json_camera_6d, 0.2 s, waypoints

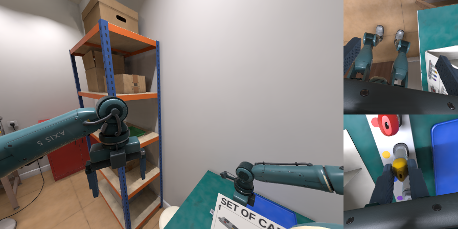R 296 430 509, -1 97 24, 65 -18 74, 21. L -142 189 323, 0 97 24, 88 -11 46, 110. Base. Camera 633, 0 -97 -24
{"right": {"position": [0.296, 0.430, 0.509], "rotation": [-0.761, -0.163, 0.628, 0.648, -0.183, 0.739], "gripper": 0.021}, "left": {"position": [-0.142, 0.189, 0.323], "rotation": [-0.469, -0.214, 0.857, 0.883, -0.113, 0.455], "gripper": 0.110}, "base": [0.000, 0.000, 0.000]}

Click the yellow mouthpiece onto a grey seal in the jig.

{"right": {"position": [0.296, 0.427, 0.508], "rotation": [-0.760, -0.162, 0.629, 0.650, -0.179, 0.739], "gripper": 0.000}, "left": {"position": [-0.142, 0.189, 0.323], "rotation": [-0.469, -0.213, 0.857, 0.883, -0.113, 0.455], "gripper": 0.110}, "base": [0.000, 0.000, 0.000]}
